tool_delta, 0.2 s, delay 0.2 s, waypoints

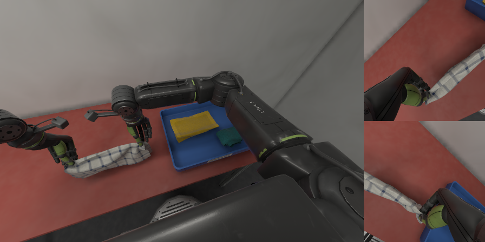R -170 452 249, 14 88 -45, -28 47 84, 0, tips 13 37 124, 19 50 125, 5 52 127, -12 47 121, -28 49 109. L -404 452 171, 14 88 -46, 27 -48 -83, 0, tips 16 -39 125, 22 -52 126, 3 -48 125, -12 -47 122, -27 -49 109. Base. Camera 608, 0 78 62, 100 0 0

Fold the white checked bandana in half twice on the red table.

R501462485521500500500t504521492i500488495m500491496r500500500l500500500 L500538485479500500500t501479491i498513495m501506497l500500500 B500500500
